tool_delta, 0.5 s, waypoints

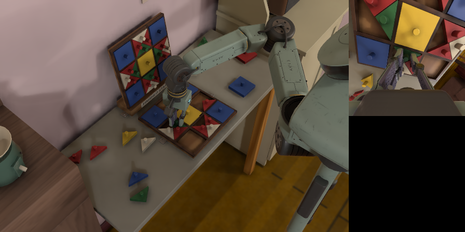R -4 1090 872, -1 100 0, 92 1 -40, 18. Base. Camera 1133, -1 77 63, 100 1 0

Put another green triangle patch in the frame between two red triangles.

R488500476499500502512 B500500500
